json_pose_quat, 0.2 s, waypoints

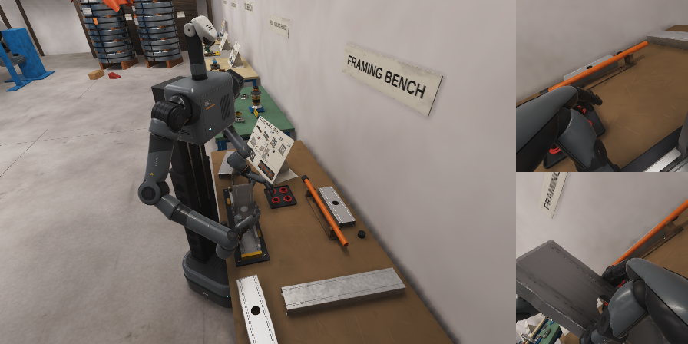R 306 -130 163, -65 76 0, 76 65 0, 83, tips 18 -1 124, 28 98 125, 6 98 125, -17 98 121. L 298 36 107, 19 -25 -95, -83 -55 -2, 96, tips 17 18 120, 30 -111 121, 6 -112 122, -18 -112 118. Base. Camera 809 -873 984, -41 71 -57, 88 47 -3
{"right": {"position": [0.306, -0.130, 0.163], "rotation": [0.641, -0.298, -0.643, -0.295], "gripper": 0.083, "thumb": [0.018, -0.001, 0.124], "index": [0.028, 0.098, 0.125], "middle": [0.006, 0.098, 0.125], "ring": [-0.017, 0.098, 0.121]}, "left": {"position": [0.298, 0.036, 0.107], "rotation": [0.065, 0.870, -0.468, 0.145], "gripper": 0.096, "thumb": [0.017, 0.018, 0.120], "index": [0.030, -0.111, 0.121], "middle": [0.006, -0.112, 0.122], "ring": [-0.018, -0.112, 0.118]}, "base": [0.000, 0.000, 0.000]}

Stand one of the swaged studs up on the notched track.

{"right": {"position": [0.305, -0.131, 0.158], "rotation": [0.641, -0.299, -0.643, -0.295], "gripper": 0.068, "thumb": [0.022, 0.044, 0.120], "index": [0.028, 0.075, 0.127], "middle": [0.006, 0.081, 0.124], "ring": [-0.019, 0.091, 0.122]}, "left": {"position": [0.297, 0.036, 0.107], "index": [0.030, -0.111, 0.122], "middle": [0.006, -0.112, 0.123]}}
